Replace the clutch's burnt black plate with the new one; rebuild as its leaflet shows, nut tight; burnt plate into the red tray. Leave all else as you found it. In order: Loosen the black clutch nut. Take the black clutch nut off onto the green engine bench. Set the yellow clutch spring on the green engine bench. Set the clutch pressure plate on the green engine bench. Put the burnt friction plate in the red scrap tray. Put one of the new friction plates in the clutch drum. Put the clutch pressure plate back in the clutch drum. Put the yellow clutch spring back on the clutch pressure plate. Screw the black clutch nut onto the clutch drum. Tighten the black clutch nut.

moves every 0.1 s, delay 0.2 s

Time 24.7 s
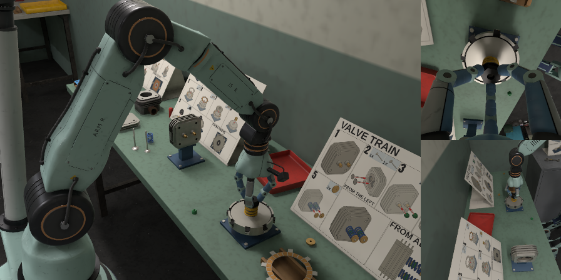C529 R531661465500600499404500474027t500479646i518510646m482511646e472542434

hold
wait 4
R500499500500502500500t500505498i493496497m507496497
R500499500500504500500t500499500i499500500m501500500
R500499500500508500500t500498500i502501500m498501500
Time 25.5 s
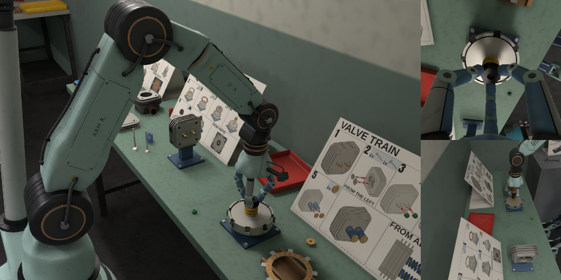C529 R531661465500600499403500475027t500478646i519510646m482511646e472542434

R500499500500515500500t500496500i503502500m496502500
R500499500500530500500t500496500i503502500
R500500500500545500500t500497500m497501500
R500500500500552500500t500498500i502502500m498501500
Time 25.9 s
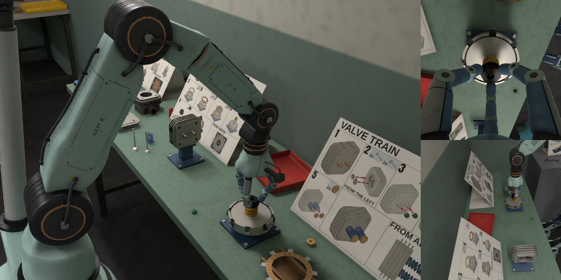C529 R531660465500600499401500511035t500474646i522512646m478513646e471542434

R500500500500554500500i502502500m498501500
R500500500500554500500t500499500
R500500500500553500500
R500500500500553500500
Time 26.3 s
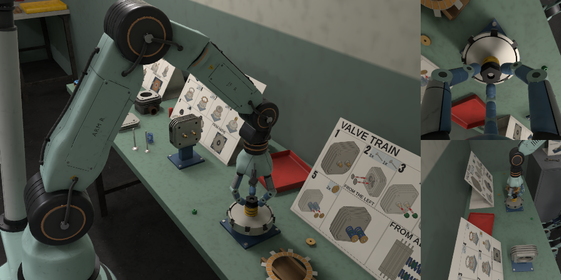C529 R531660465500600499432501573039t500473646i524514646m476514646e471542434

R500500500500552500500t500499501
R500500500500553500500
R500500500500553500500
R500500500500553500500
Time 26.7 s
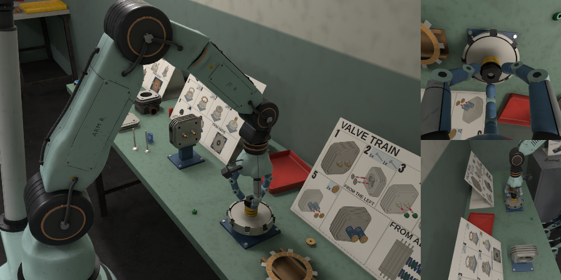C529 R531660465500600499506501600040t500472647i524514646m476514646e471542434

R500500500501553500500
R500500500501553500500
R500500500500553500500
R500500500500553500500
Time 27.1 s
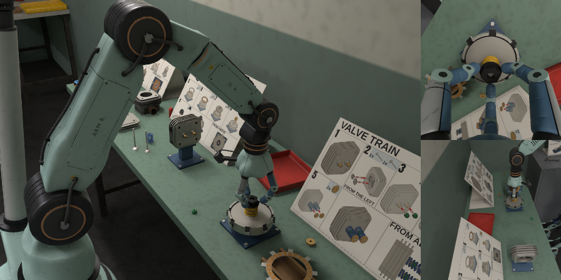C529 R531660465500600500576501565041t500471647i524514646m476514646e471542434

R500500500500553500500
R500500499500553500500
R500500500500554500500
R500500500500553500500
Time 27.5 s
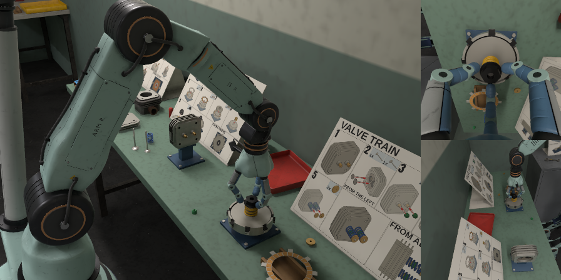C529 R531660465500600499599500489041t500471647i524514646m476514646e471542434

R500500500500553500500
R500500500500552500500
R500500500500553500500
R500500500500553500500
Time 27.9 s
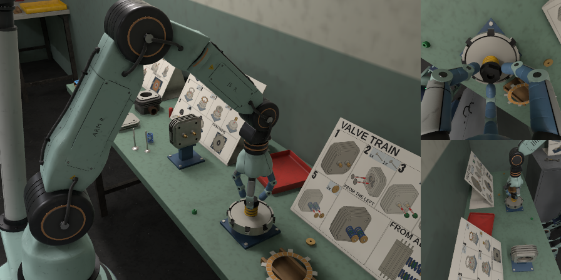C529 R531660465499600499561500421041t500471647i524514646m476514646e472542434

R500500500500553500500
R500500500500553500500
R500500500500550500500t500506500i496498501m504498501
R500500500500533500500i491495501m509495501
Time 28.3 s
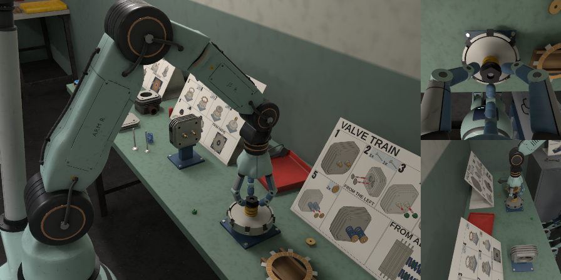C529 R531660465499600499485499401041t500471647i524514646m476514646e472542434

R500500500500513500500t500506499i492495500m508495500
Rt500506500
R500500500500497500500t500503499i497498498m504498498
R500500500500477500500t500507497i491495495m509495495
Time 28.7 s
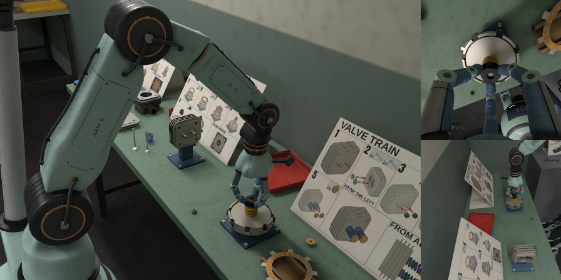C529 R531660465499600500456499410028t500478647i518511647m481511647e472542434

R500500500500456500500t500511495i486492492m515492492
R500500500500447499500t500512495i485491492m516492492
R500499500500445499500
R500499500500445500500t500511495i486491493
